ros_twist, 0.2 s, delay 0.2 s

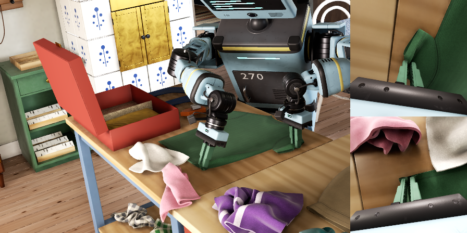R 690 -41 17, 35 -25 -90, -57 -82 0, 10. L 482 212 15, 0 0 -100, -56 -83 0, 9. Base. Camera 2024 590 791, -82 -44 -38, -43 90 -11

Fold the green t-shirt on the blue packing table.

right_twist: {linear: {x: 0.000, y: 0.000, z: 0.000}, angular: {x: 0.00, y: 0.00, z: 0.00}}
right_gripper: {position: 0.007}
left_twist: {linear: {x: 0.001, y: -0.002, z: 0.000}, angular: {x: 0.01, y: 0.02, z: 0.00}}
left_gripper: {position: 0.005}
cmd_vel: {linear: {x: 0.000, y: 0.000}, angular: {z: 0.00}}
